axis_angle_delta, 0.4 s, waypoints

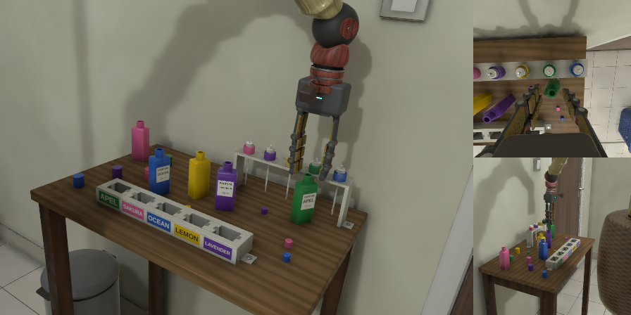R 735 -258 131, 0 0 -100, 28 -96 0, 46. Base. Camera 110 -671 433, 65 66 -38, 73 -68 9

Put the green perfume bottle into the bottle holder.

position: 0.0 0.0 -1.4; rotation: 0.64 0.77 -0.01 0.1; gripper: 1.3
